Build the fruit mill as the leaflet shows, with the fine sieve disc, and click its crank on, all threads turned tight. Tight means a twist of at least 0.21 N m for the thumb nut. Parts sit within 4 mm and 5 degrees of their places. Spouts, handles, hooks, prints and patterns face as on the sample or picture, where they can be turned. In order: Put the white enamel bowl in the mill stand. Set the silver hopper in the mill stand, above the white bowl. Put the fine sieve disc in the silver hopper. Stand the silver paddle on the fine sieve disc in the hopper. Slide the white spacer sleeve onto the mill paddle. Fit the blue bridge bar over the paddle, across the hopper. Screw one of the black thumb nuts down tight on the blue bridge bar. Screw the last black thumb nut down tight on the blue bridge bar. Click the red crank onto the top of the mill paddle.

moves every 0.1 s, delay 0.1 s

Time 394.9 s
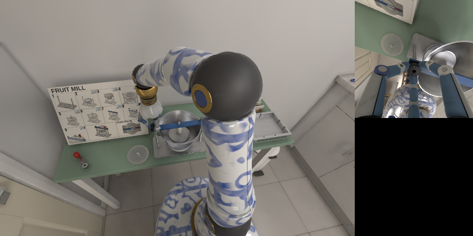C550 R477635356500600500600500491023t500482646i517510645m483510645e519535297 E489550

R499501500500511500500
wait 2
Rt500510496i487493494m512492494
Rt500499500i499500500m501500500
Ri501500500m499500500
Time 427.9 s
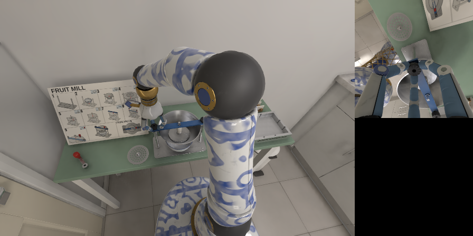C550 R477636355500600500566500575023t500481646i517509646m484510646e520535298 E489550

R500498500500515500500
hold
hold
R500498500500511500500t500522488i467488479m526479480
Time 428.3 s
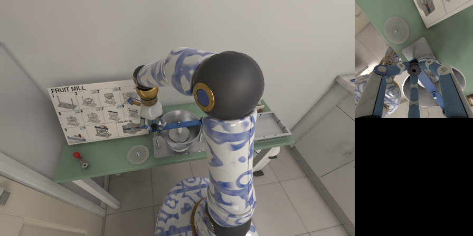C550 R477636355500600500579500562023t500481645i518509646m484510646e520535297 E489550

R500498500500520499500t500522487i467488478m527478479
R500498500500516499500i466488478
hold
hold
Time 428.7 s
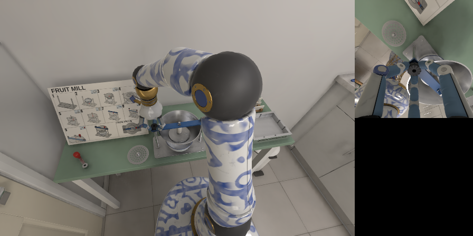C550 R477636355501600500589499546023t500481645i518509646m484510646e519535297 E489550

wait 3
R500497500
Ri466489478m526477479
hold
hold
R500497500500508500500t501523486i464489476m527476477
R500497500500513500500
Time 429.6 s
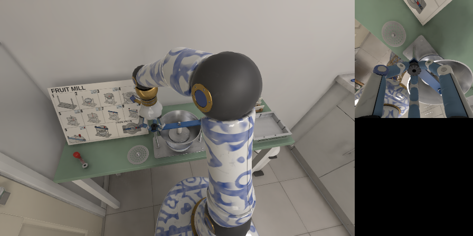C550 R477635355501600500589499545023t500481645i517509646m484510646e519535297 E489550

R500497500500510500500
hold
hold
Rt501518490i473488483m523483484
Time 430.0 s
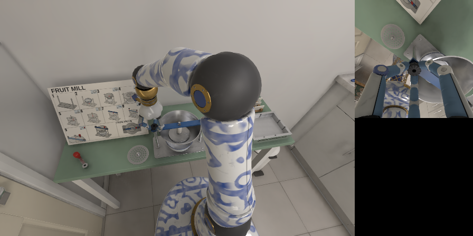C550 R477635355501600500594499535023t500481645i518509646m484511646e519535297 E489550

Rt500506497i489497496m508493496
Rt500499500i500501500m499500500
Rt500499500i500501500m499500500
Rt500499500i501501500m499500500
Rt500498499i501501499m499500499
Rt500498499i502502499m498500499
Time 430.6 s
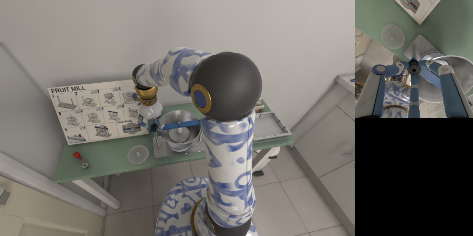C550 R477635355501600500594500534029t500478646i520510647m481512647e519535297 E489550

Rt500498500
R500498499t500500501i501501500
R499490499t500499501i501501500m498501500
R495482498500499500500t500497501i503502501m496502501
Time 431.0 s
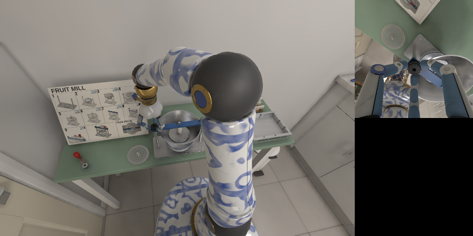C550 R477634355501600500594499534032t500477646i521512646m480512646e519535297 E489550

R482479493500493501500t500496501
R468481488500485501500i502502500
R458489486500477500500t500498500i501501500m499500500e490504507
R453499484500470500500e486507513
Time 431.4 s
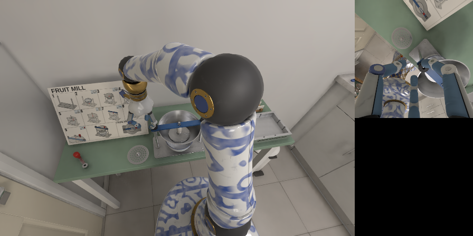C550 R467626352500600500587500549039t500473647i524514647m476514647e518534295 E489550

R453507484500466500500
R454510484500464501500
R456512485499463501500
R459514487500462501500
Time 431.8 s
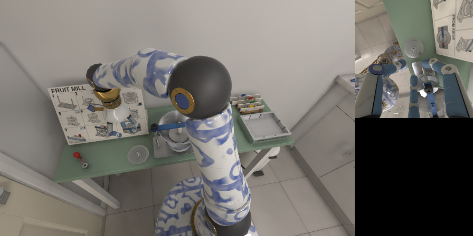C550 R447629345501600500552500586040t500472646i524514647m476514647e511538301 E489550

R460516487500461501500
R460517487500461501500
R461519487500461501500
R461519487500461501500
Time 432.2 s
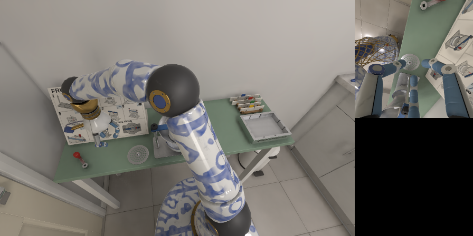C550 R429636339501600500495500600040t500472646i524514647m476514647e500546308 E489550

R461520487500462501500
R460522487500463501500
R459525487500465501500
R459527487500467501500
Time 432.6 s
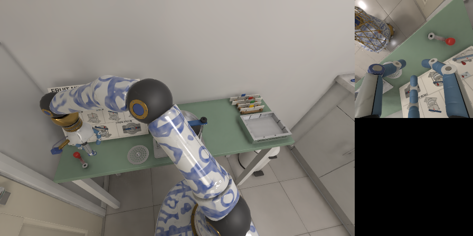C550 R411646333501600500441501581040t500472646i524514647m476514647e488557313 E489550

R461530487500471501500
R466533489500477501500
R476531493500487501500e480531501
R487525497e489521502
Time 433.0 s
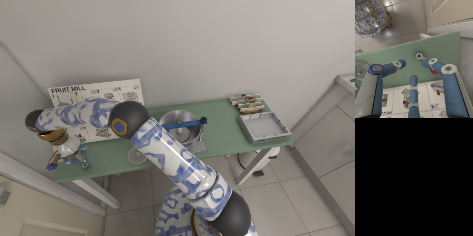C550 R395659327501600500415501552040t500472646i524514647m476514647e473573314 E489550

R496514499
hold
hold
hold
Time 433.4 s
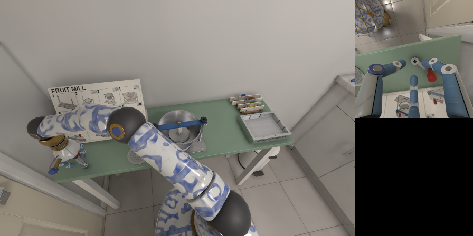C550 R393664327500600500414500551040t500472646i524514647m476514647e470579314 E489550

hold
hold
R500500500
R500501500
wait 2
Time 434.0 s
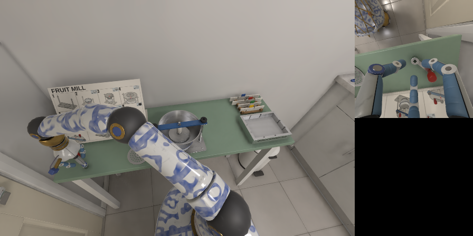C550 R393665327500600500414500551040t500472646i524514647m476514647e470579314 E489550

hold
R499507502
R498516503
R498523503500501500500
R499524501
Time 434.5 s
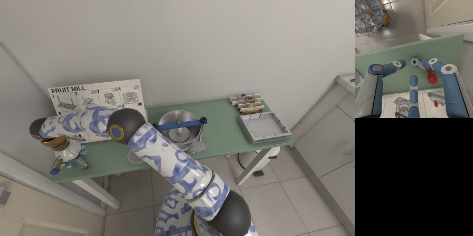C550 R393668328500600500414500551040t500472646i524514647m476514647e469581314 E489550

R499519500
R499513500
R500507500
hold
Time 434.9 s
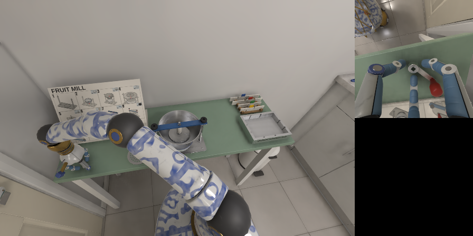C550 R392676328500600500414500552040t500472646i524514647m476514647e468586315 E489550

hold
Rt500502500i497499500m503498500
Rt500504500i496498500m505497500
Rt500504500i496497500
Rt500504500i496497500m505497500
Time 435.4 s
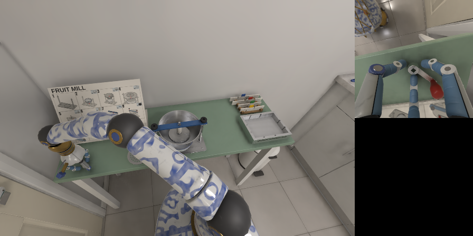C550 R392677328500600500414500552035t500474646i522513647m478513647e467586315 E489550

Rt500504500i496497500m505497500
Rt500504500i495498500m505497500
Rt500504500i495498500m505497500
Rt500504501i495498500m505497500
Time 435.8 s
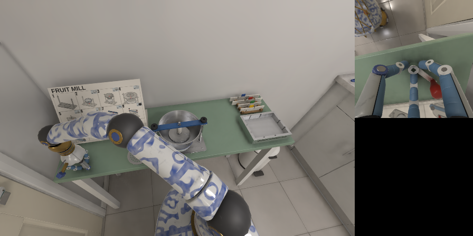C550 R392677328500600500414500552024t500479646i517510647m484509647e467586315 E489550

Rt500501500i499499499m502499499
Rt500513494i483490490m518490489
Rt500525484i468482475m532481474
Rt500533476i460477462m539477461
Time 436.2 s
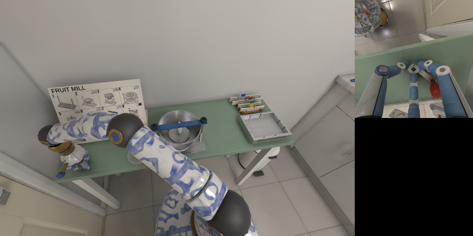C550 R392677328500600500414500552019t500482647i515509647m487508647e467586315 E489550

Rt500532477
Rt500531478
Rm538478463
Rt500530479
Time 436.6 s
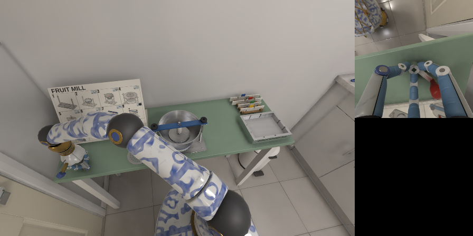C550 R392677328500600500414500552016t500484645i514509646m488507646e467586315 E489550

hold
R501498500
R503489501
R506478502500501500500
R516467504500507500500
R527460508500513500500
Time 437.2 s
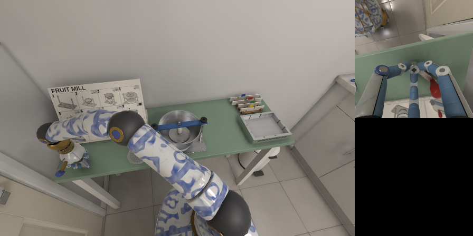C550 R394672328500600500415500552016t500484645i514509646m488507646e469583315 E489550

R536458510500519500500
R541460512500523499500
R543463512500526499500
R544466512500528499500e537464495
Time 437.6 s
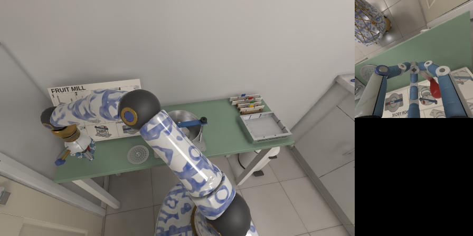C550 R408655333500600500431499573016t500484645i514509646m488507646e482564316 E489550

R544468512500530499500
R544471513500531499500
R544472512500532500500
R544473512499533500500
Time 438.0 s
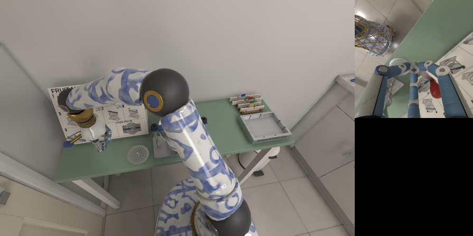C550 R427642338500600501469499595016t500484645i514509646m488507646e498549312 E489550

R544475512499533499500
R545477513500533499500
R545478513500532499500
R546478513500532499500
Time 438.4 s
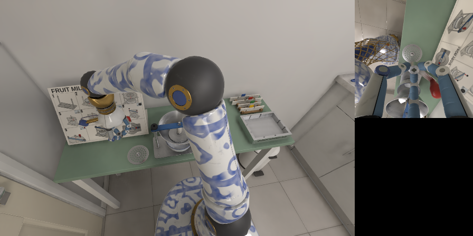C550 R446631343499600501518499598016t500484645i514509646m488507646e511539303 E489550

R547480513500532499500
R548482513500531499500
R550483514500529499500
R551485515500528499500t500530480i462476463m539479463
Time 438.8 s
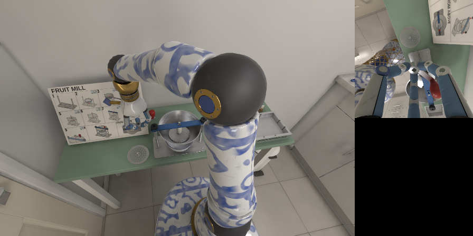C550 R466622349500600501562500579016t500484645i514509646m488507646e520533294 E489550

R553489515500526499500
R555494515500524499500
R553502515500519499500
R548510513500513499500
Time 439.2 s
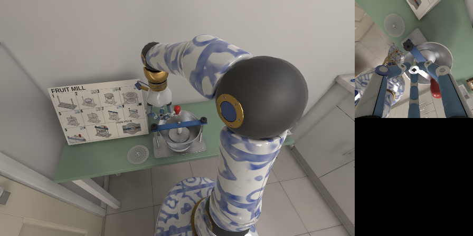C550 R490618356500600501588500548016t500484645i514509646m488508646e527531287 E489550

R533517509500507499500
R517519505
R506512502
hold
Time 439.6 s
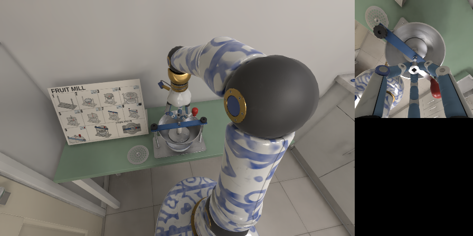C550 R505624360500600501593500537016t500484645i514509646m488508646e529531288 E489550

hold
R500499500
R500501500
R499507501500499499500
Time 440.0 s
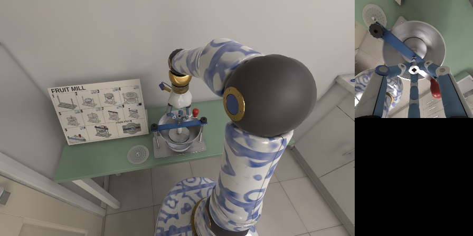C550 R505625360501600501593499537016t500484645i514509646m488508646e529531288 E489550

R497514501500498498500
R498514501
R500510500
R501506499
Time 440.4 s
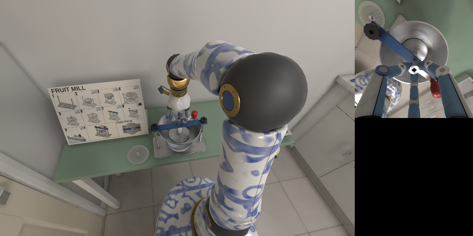C550 R505630360502600501592498538016t500484645i514509646m488508646e528532291 E489550

R501505499i461476462
R501504499
R501504500
hold
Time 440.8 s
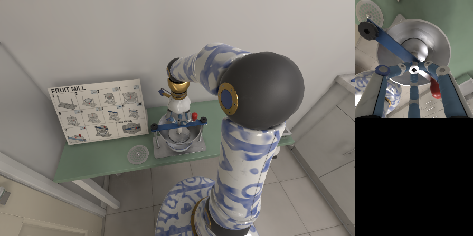C550 R505632360502600501592498539016t500484645i514509646m488508646e528532292 E489550

hold
hold
R500503500t500532477i459475457m540477458
R500507500t500533476i458474454m542476455
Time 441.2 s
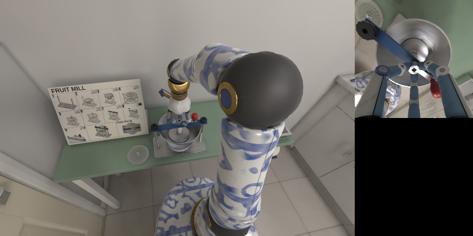C550 R505633360502600501592498539016t500484645i514509646m488508646e528532292 E489550

R500508500t500534475i458474453m542476454
R500508500
R499511500
R500513500499500500500t500534474i458475456m541475454
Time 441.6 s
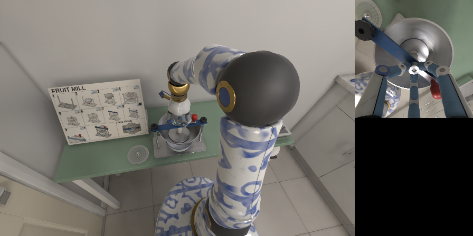C550 R505635360502600501592497539015t500484645i514509645m488508645e528532293 E489550

R500516500
R500518501
R500518501
hold
